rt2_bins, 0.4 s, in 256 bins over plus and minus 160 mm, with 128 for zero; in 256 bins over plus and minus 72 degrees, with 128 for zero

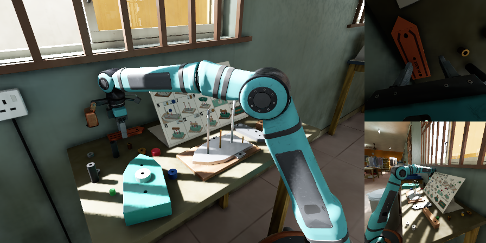R 707 506 34, 0 0 -100, -100 -4 0, 67. Camera -101 584 448, 82 -37 -44, -43 -90 -5

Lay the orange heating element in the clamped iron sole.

0 130 127 128 128 128 128 99
